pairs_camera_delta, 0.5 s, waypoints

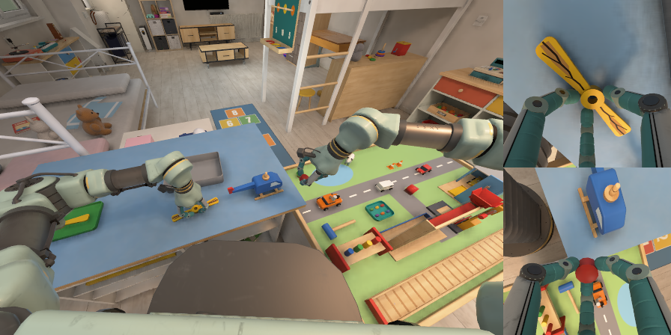R 185 36 579, -32 53 78, 46 -63 62, 24, tips 0 -20 146, 17 10 146, -17 10 146. L -211 159 636, 0 67 74, -33 -70 63, 30, tips 0 32 147, 17 -10 146, -15 -8 146. Base. Camera 595, 0 -67 -74

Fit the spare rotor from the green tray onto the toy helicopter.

R: position x=+0 y=+0 z=+0 rotation rx=+0.0 ry=-0.1 rz=+0.1 grip=-15 thumb thumb_x=+0 thumb_y=+8 thumb_z=-3 index index_x=-7 index_y=-5 index_z=-3 middle middle_x=+8 middle_y=-7 middle_z=-4 | L: position x=-96 y=-16 z=-36 rotation rx=+0.0 ry=+0.1 rz=+0.1 grip=+36 thumb thumb_x=+0 thumb_y=+9 thumb_z=+0 index index_x=+19 index_y=-10 index_z=+1 middle middle_x=-20 middle_y=-11 middle_z=+1 | base forward=+0 left=+0 turn_left=+0.0
